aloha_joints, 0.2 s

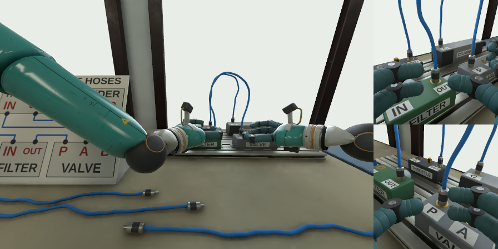R joints 81 72 -103 100 -76 -32 -115, 609 -197 90, 78 59 -18, 62 -77 14, 25, tips 0 -22 130, 12 20 131, -12 20 131. L joints 95 35 -112 98 -35 -59 -138, 594 -60 109, 81 -58 -5, -58 -81 -5, 25, tips 0 21 129, 12 -20 131, -12 -20 131. Torso joints 460. Base. Camera 200 1 233, 96 2 -28, 2 -100 0
[1.663, 0.615, -1.948, 1.709, -0.613, -1.036, -2.405, 0.20, 0.000, 0.021, 0.129, 0.012, -0.020, 0.131, -0.012, -0.020, 0.131, 1.410, 1.252, -1.792, 1.743, -1.322, -0.564, -2.006, 0.20, 0.000, -0.022, 0.130, 0.012, 0.020, 0.131, -0.012, 0.020, 0.131, 0.460, 0.000, 0.000, 0.000]

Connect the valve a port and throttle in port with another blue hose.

[1.739, 0.795, -2.004, 1.920, -0.647, -0.905, -2.399, 0.20, 0.000, 0.022, 0.129, 0.012, -0.021, 0.131, -0.012, -0.020, 0.131, 1.454, 1.305, -1.811, 1.807, -1.333, -0.455, -1.994, 0.19, 0.000, -0.022, 0.130, 0.012, 0.020, 0.131, -0.012, 0.020, 0.131, 0.460, 0.000, 0.000, 0.000]
